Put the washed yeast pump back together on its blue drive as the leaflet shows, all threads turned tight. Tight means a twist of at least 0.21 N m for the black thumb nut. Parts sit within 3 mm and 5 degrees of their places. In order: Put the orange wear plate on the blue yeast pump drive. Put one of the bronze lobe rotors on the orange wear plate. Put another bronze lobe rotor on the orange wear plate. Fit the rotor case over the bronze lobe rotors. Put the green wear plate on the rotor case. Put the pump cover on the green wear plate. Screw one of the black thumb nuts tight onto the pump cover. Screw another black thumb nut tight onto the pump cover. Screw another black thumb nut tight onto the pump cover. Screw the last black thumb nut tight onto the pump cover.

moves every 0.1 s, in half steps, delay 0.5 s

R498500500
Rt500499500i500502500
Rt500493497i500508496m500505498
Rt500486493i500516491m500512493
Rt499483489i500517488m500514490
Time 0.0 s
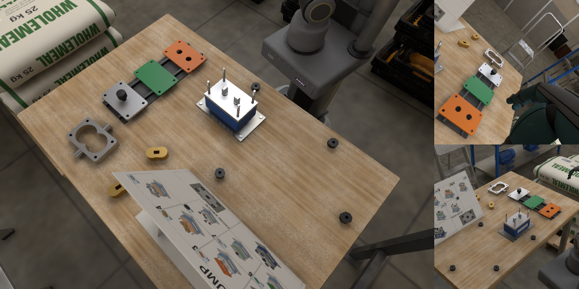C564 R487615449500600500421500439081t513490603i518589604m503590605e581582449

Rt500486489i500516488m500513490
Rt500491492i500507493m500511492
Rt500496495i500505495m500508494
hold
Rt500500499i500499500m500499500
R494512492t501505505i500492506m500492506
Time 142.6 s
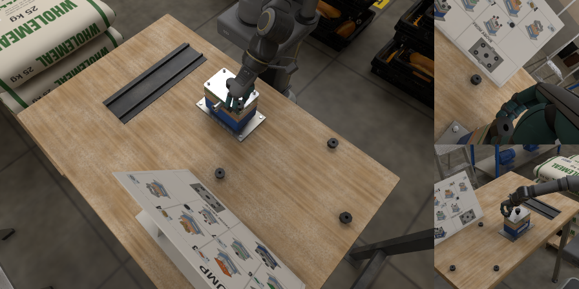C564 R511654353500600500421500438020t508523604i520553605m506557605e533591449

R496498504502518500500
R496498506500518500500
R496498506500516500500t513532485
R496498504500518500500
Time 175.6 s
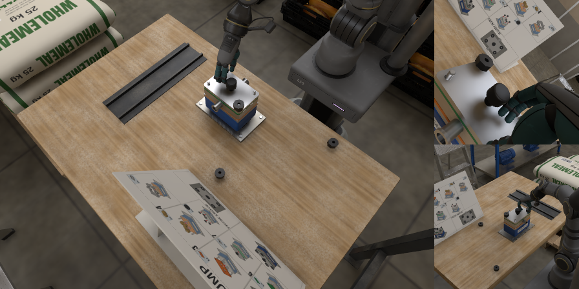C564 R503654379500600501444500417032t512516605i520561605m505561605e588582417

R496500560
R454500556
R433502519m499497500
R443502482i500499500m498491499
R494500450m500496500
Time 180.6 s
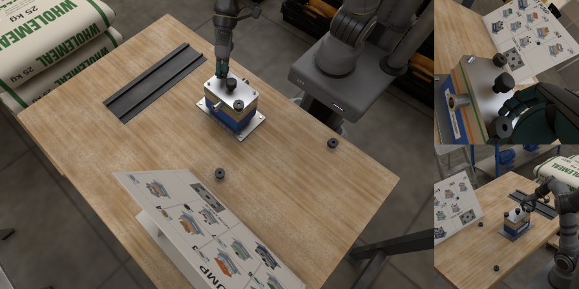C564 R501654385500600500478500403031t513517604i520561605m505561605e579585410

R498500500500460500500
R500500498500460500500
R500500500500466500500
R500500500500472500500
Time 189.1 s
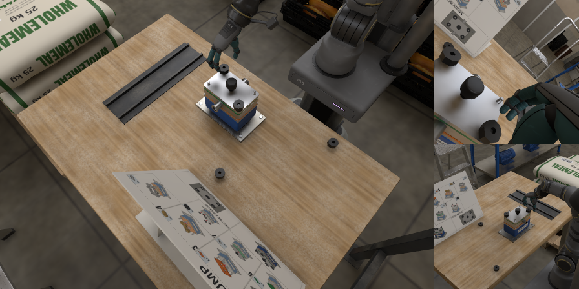C564 R501647385499600499419499441058t508495602i520565605m506566605e593582424

hold
R518502487500506498500
R541502474500510498500
R568500457500516500500
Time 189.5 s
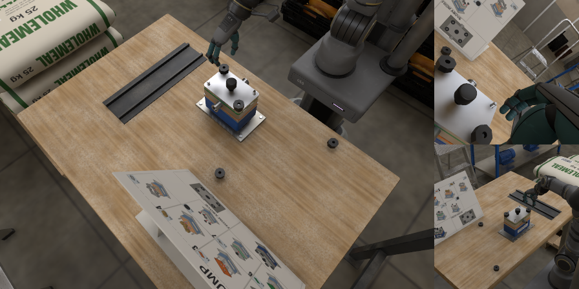C564 R501643385499600499419499441042t512511605i520565605m506565605e594582425

R588500449500522500500
R600500440502526500500
R606502436502526500500
R608502436500526498500
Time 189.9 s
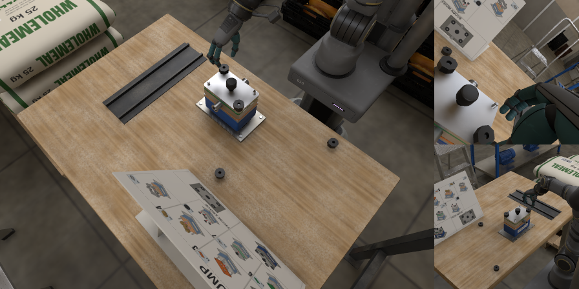C564 R502643384500600499418500442040t513513604i520565605m506565605e595582425

R608504436500526498500
R608510436500528498500
R606518434500528498500
R604528436498528498500
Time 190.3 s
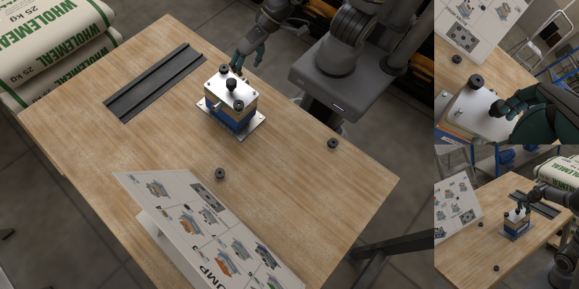C564 R519643374499600500411499454040t513513604i520565605m506565605e604583431

R602536438498528498500
R600546440500526498500
R600550440500526498500
R600552440500526498500
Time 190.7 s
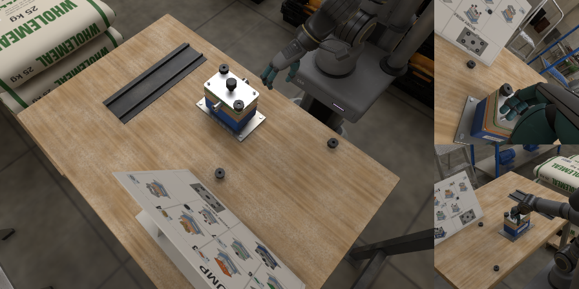C564 R539644363499600501405499470040t513513604i520565605m506565605e613585431

R596552442498526498500
R588556447498524498500
R574558453498522498500
R551556468
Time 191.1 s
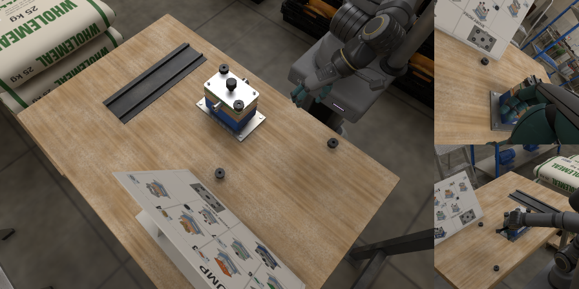C564 R557651351499600501401499487040t513513604i520565605m506565605e615585427

R525550483498508498500
R510532494
hold
R498502500500500498500
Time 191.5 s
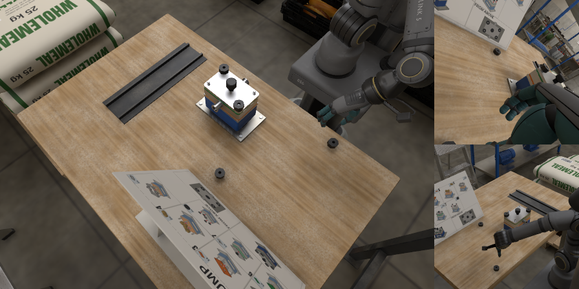C564 R575661341499600501400499502040t513513604i520565605m506565605e606582417

hold
hold
R498516502e498502492
R498534504500502500500
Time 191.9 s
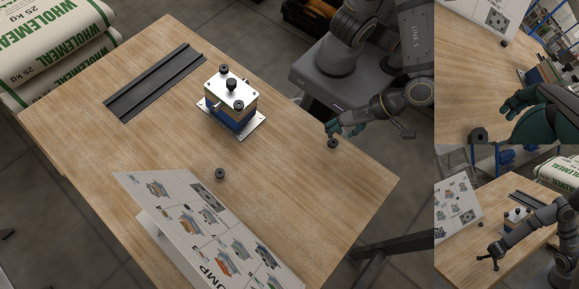C564 R580669338500600500400500508040t513513604i520565605m506565605e590583405

R498548504
R498550502500502500500
R498546502
R498540502
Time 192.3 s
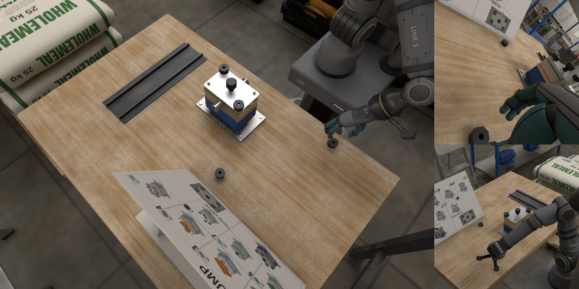C564 R580669338500600500400500508040t513513604i520565605m506565605e590583405

R498528500
R498518500
R498508500
hold
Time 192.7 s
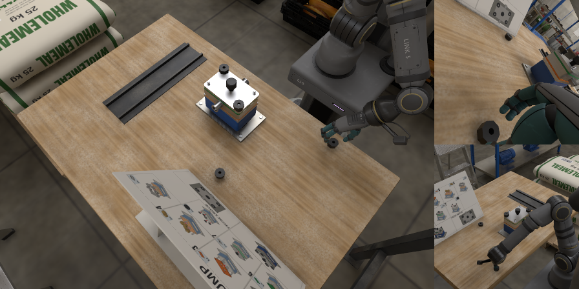C564 R580678339500600500400500509040t513513604i520565605m506565605e586585400

hold
hold
hold
hold
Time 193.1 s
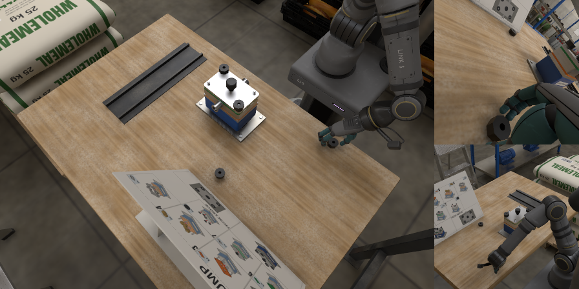C564 R580683339500600500400500509040t513513604i520565605m506565605e583587396

hold
R496498502
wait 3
R500500500500502500500t500501500i500497500m500498500
R502500498t500504500i500495500m500495500
hold
Rt500504500i500496500m500495500
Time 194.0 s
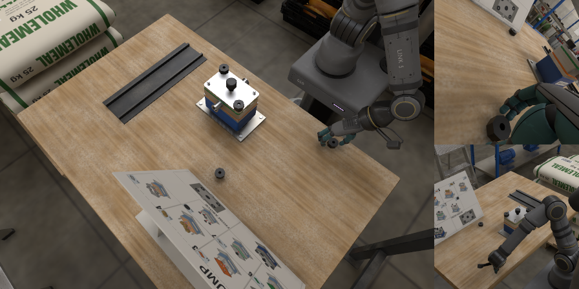C564 R580683339500600500400500509040t513513604i520565605m506565605e583587396

Rt500504500i500496500m500495500
Rt500504500i500496500m500495500
Rt500504500i500496500m500495500
Rt500505500i500496500m500495500
Rt500499500i500498500m500501500
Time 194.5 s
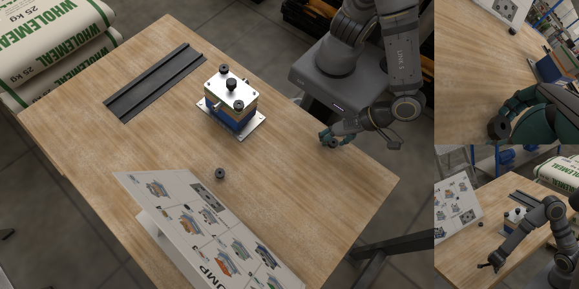C564 R580683339500600500400500510033t513515605i520561605m506561605e583587396

Rt500506499m499498499
Rt501511497i499497499m499496498
Rt501516496i499495498m499493497
Rt501514496i499494498
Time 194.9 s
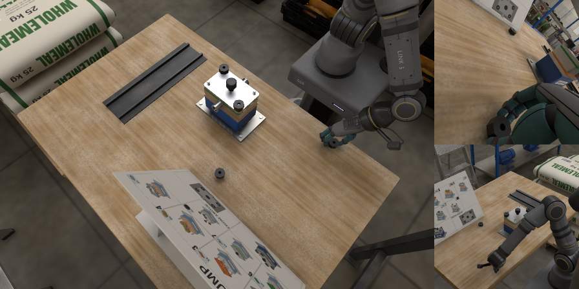C564 R580683339500600500400500510025t513519605i520557605m506556605e583587396

Rt501513497i499493498m500492498
hold
hold
R500480502
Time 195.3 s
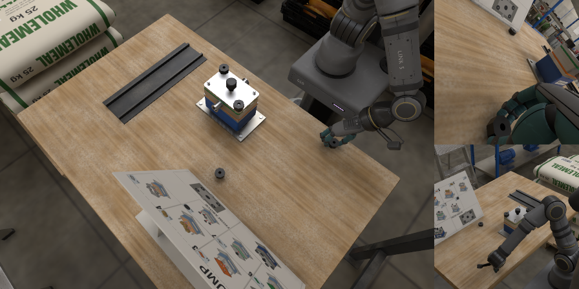C564 R580683339500600500400500510023t513520604i520557605m505556605e583587396

R498460502
R488444504500492500500
R476442509500482498500
R461444516500470500500
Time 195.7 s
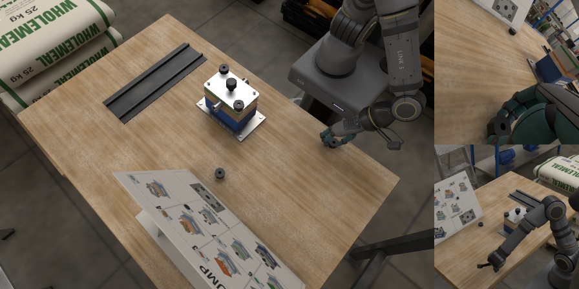C564 R580683339500600500400500510022t513521604i520556605m505556605e583587396

R449446522500460500500
R439450524500456500500
R433452525500454500500
R433454523500454502500
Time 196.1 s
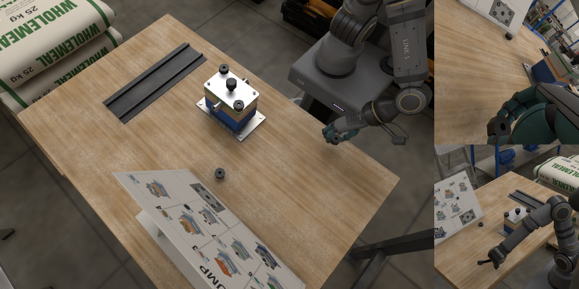C564 R579676339500600500400500507022t513521604i520556605m505555605e587585400

R435456525500454502500
R439458524500454502500
R439460524500454500500
R437462524500454500500
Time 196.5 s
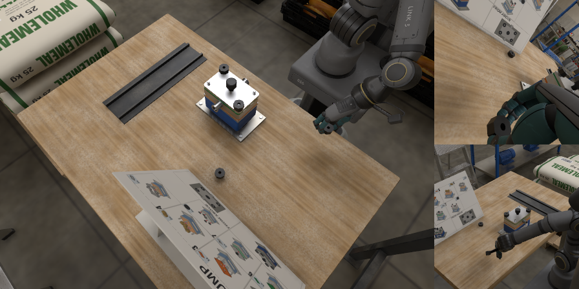C564 R570667343501600500401501483022t513521604i520556605m505555605e605582416

R437462524500454502500t500513497m500493497
R437462524500454502500
R437460522500454502500
R437462524500454500500
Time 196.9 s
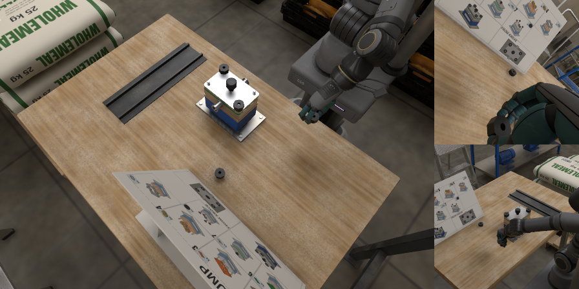C564 R559659347500600500410500455022t513521604i520556605m505555605e613584426

R435466525500456500500
R435470525500456500500
R433474525502454502500
R433480527502454502500
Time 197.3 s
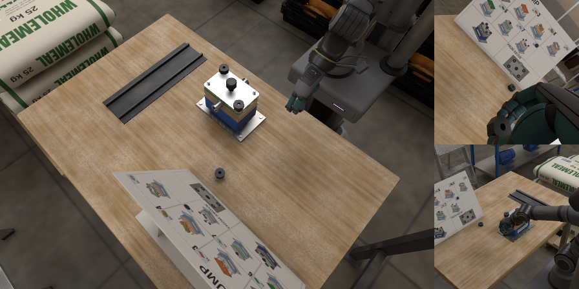C564 R548652351500600499427500432022t513520604i520556605m505555605e609584433

R431486527500454500500
R429492527500454500500
R427496527500454500500
R427500529500454502500
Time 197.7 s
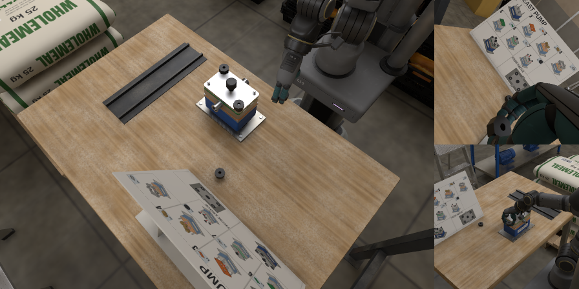C564 R537646356501600499449500414022t513520604i520556605m505555605e601584436

R427498527500456502500
R427496527500456502500
R427498525500454502500
R427502527498454500500
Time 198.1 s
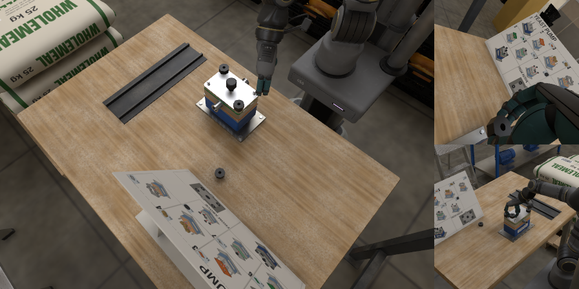C564 R524643360501600500476500403022t512520604i520556605m505555605e593582430

R427504529498454500500
R423506531500454500500
R423508531500456500500
R435512527500460500500
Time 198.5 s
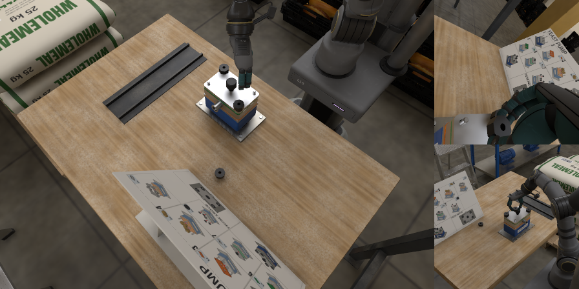C564 R511642365500600500504500400022t512520604i520556605m505555605e585584405

R455514520500466500500
R474520511500478500500
R486524507e478518511
R494520502e492504508
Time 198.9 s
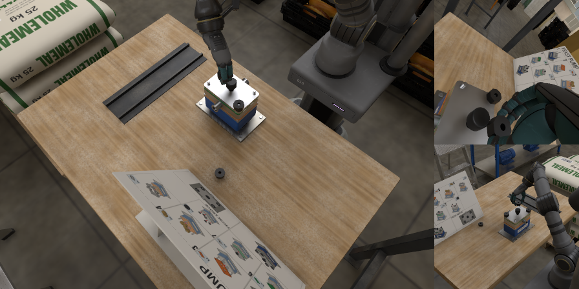C564 R498643370500600500533500406022t512520604i520556605m505555605e567594394

Re498498506
hold
hold
hold
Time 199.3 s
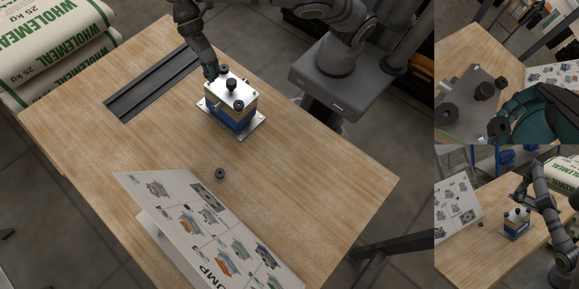C564 R490646374500600500551500414022t512520604i520556605m505555605e552605395

hold
hold
hold
hold
R500502500498500500500
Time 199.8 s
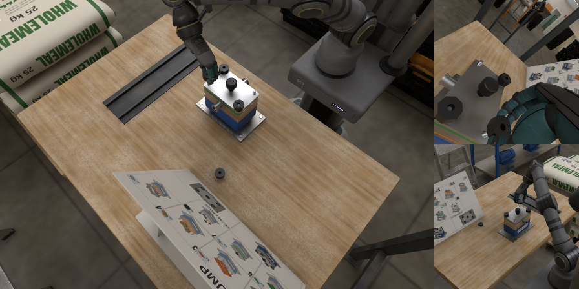C564 R489648374500600500551500414022t512520604i520556605m505555605e551606397

R500504498496500500500
R500508498
R500510498
R500512498
R500514500
R500514500
R500512500
R500512500
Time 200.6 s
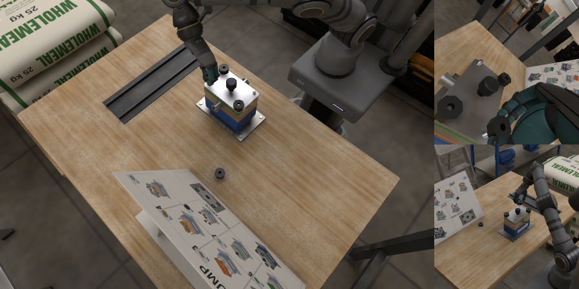C564 R489649373500600498551498414022t512520604i520556605m505555605e551606397

R500510500500510500500
R500506500500524500500
R500502500500538500500
R500502500500544500500
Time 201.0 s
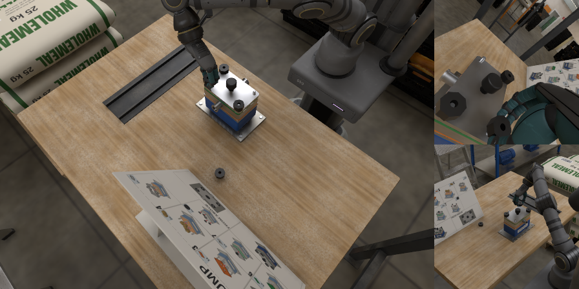C564 R490651373500600498551498414022t512520604i520556605m505555605e551606396

R500502500500546500500
R500502500500546500500e538472493
R498502500500536500500
R500502500500522500500
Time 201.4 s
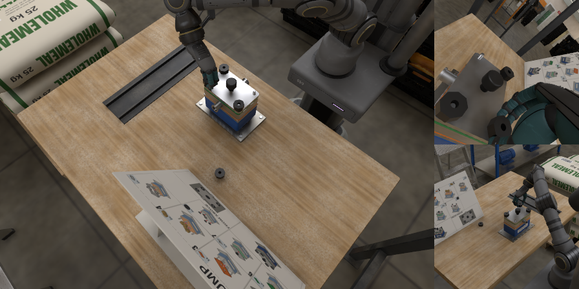C564 R489653373500600498543498410022t511520604i520556605m505555605e553605396

hold
hold
Rt504513497
R500500500
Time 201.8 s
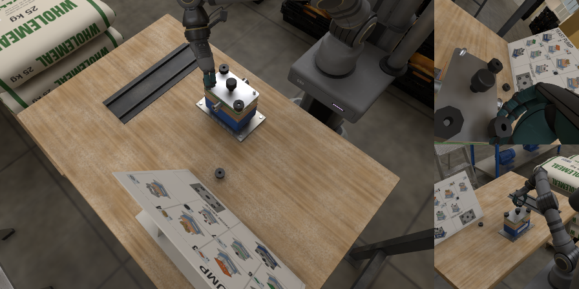C564 R489653373499600498516498401022t510521604i520555605m505555605e559599395

hold
hold
Rt505514497
hold
R500500500
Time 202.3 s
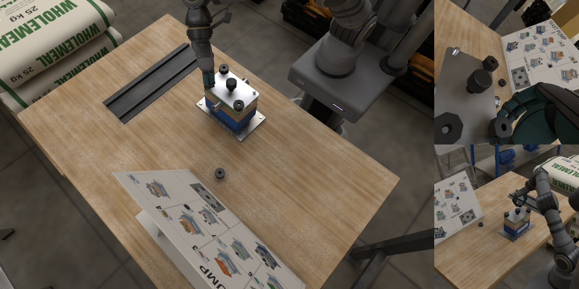C564 R489653373499600498510498400022t510521604i520555605m505555605e562597395

hold
hold
hold
Rt503509498i499496499m500495498
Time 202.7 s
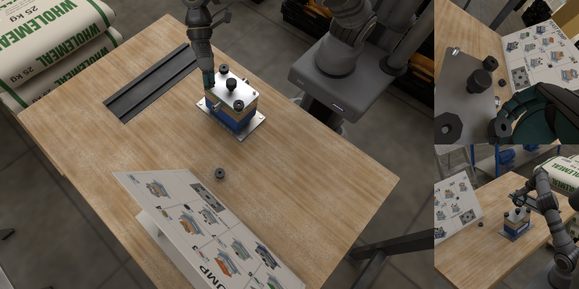C564 R489653373499600498510499400022t511521604i520555605m505555605e562597395

Rt501502500i500499500m500499500
Rt500499500i500501500m500501500
Rt500499500i500502500m500501500
Rt500498500i500502500m500502500
Rt500498500i500503500m500503500
Rt501497500i500502500
Rt501499500m500503500
Ri500501500
Rt501501500i500501500
hold
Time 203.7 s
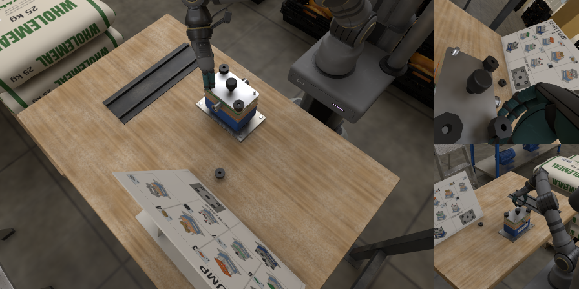C564 R490653373499600498510498401028t511518604i520558605m505558605e562597395

Ri500501500
Rt501500500
hold
R504500506
R521502519502500498500
R523502529504500498500
R483502521
R444500500
R445502468m500493498
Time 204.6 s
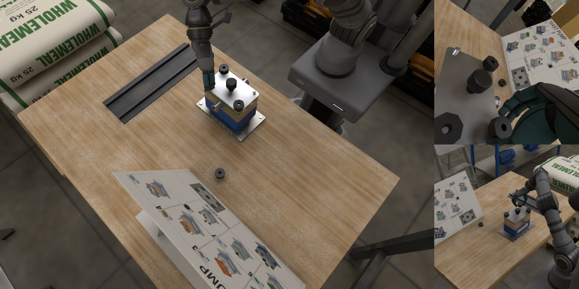C564 R490653373499600498510498401031t513517604i520561605m505561605e562597395

R482502451i499496500m500493498
R541500462i499495500m500498500
R572500493i500499500m500501500
R557500534e548462510
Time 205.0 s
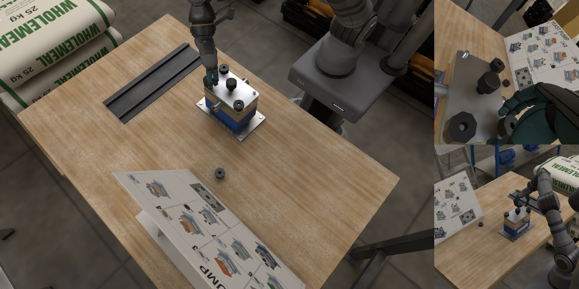C564 R490653376500600500510500401035t513517604i520562605m506568606e563596396

R518500549t508508500m500501500
R455498538t503505500
R428500507t501502500
R441502468
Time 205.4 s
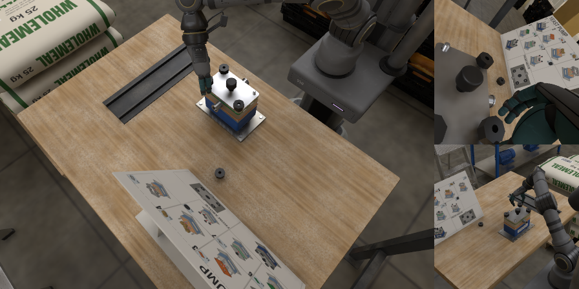C564 R489653370500600500510500400036t506512604i520561605m505560605e560599394

R482504453t499499500m499494499
R541500462i499496500m500498500
R572498493
R559498534
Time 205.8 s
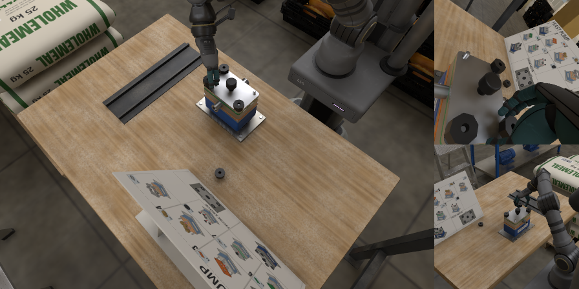C564 R490653376500600500510500401034t513518604i520562605m507567606e563596396

R518500549t508508500m500501500e508490512
R455500538e456530500
R426502505t501502500
R441502468m499496499
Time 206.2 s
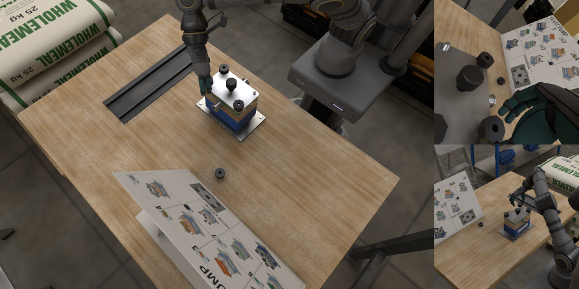C564 R489654370500600500510500400036t506512604i520561605m505561605e559599394

R484502453m499494499
R543500462i499496499m500498500
R572500493i500499500
R557500534
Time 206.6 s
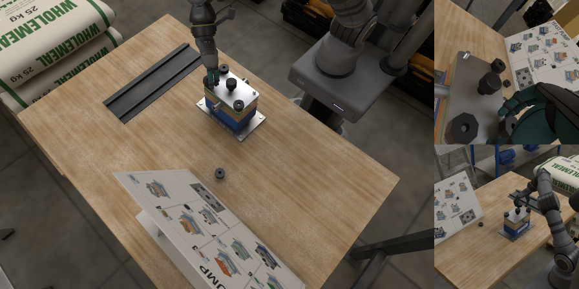C564 R490653376500600500510500401034t513518604i520561606m507567606e563596395

R518498549t508508500i500501500
R455498538
R428500505t501501500
R441502468
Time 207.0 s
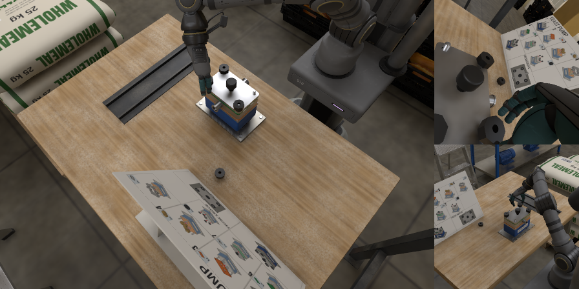C564 R489654370500600500510500400036t506512604i520561605m505561605e560600393

R482504453m499494499e491518480
R541500462i499496500m499499500e541478482
R572500493i500499500
R559498534m500501500
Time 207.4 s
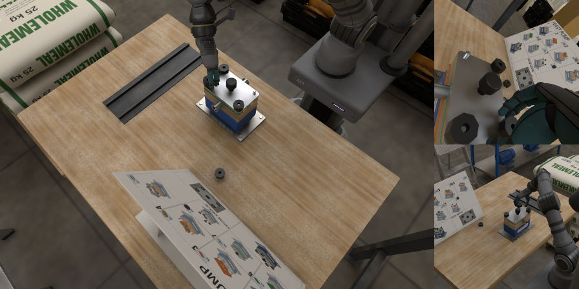C564 R490653376500600500510500401034t513518604i520562605m507567606e563596396

R518498549t508508500
R455500538t503505500
R428502507t500501500
R443504468m499495499
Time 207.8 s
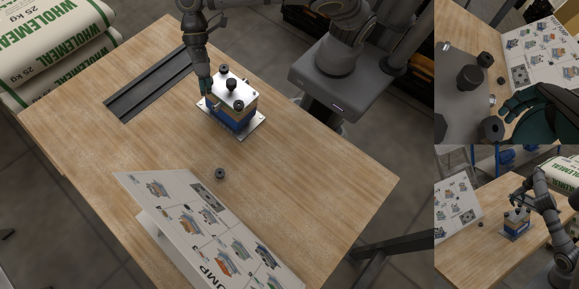C564 R489654370500600500510500400036t507512605i520561605m505561605e559600393

R484502453m499494499
R541500462i499496500m500498500
R570498493e564454498
R557500534m500501500e548462508
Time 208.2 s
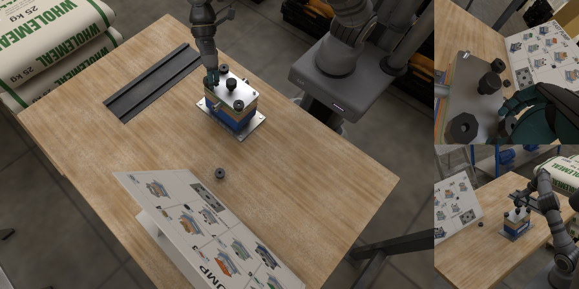C564 R490653376500600500510500401034t514518605i520562605m506567606e563596395

R518498549t508508500
R457500538
R428500507t501502500
R441502468m499495499
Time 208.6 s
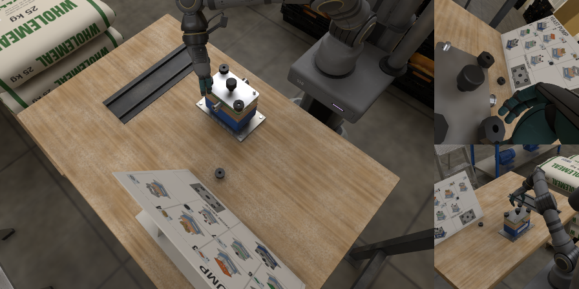C564 R489654370500600500510500400036t506512605i520561606m505561605e560600394

R482502453t499499500m499494499
R541500462i499496499m500498500
R572500493
R559500534t503502500m500501500
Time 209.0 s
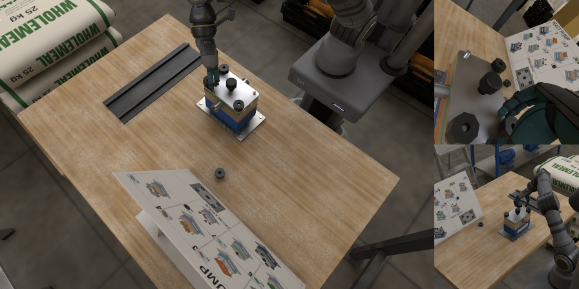C564 R491653376500600500510500401034t513518605i520561606m506568606e563596395

R518500549t508508500i500501500e508490510
R455498538
R426500505t501502500
R441502468m499495499
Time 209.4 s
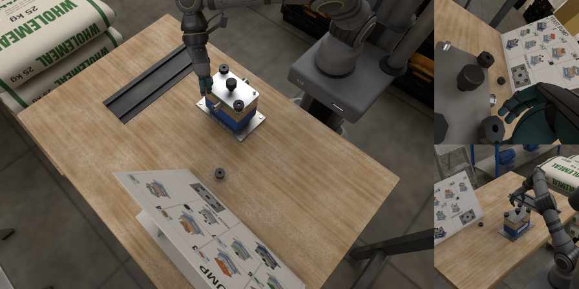C564 R489654370500600500510500400036t507512604i520561605m505561605e559600393

R484504453i499496500
R543500462i499496500
R572498493
R557498534
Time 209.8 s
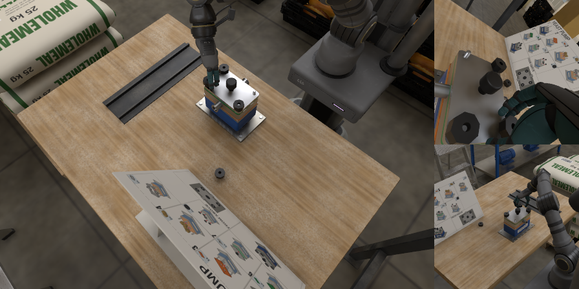C564 R490654376500600500510500401034t514518605i520562605m506567606e563596395

R518498549t508508500
R455500538
R428502505t501501500
R441504468t499500500
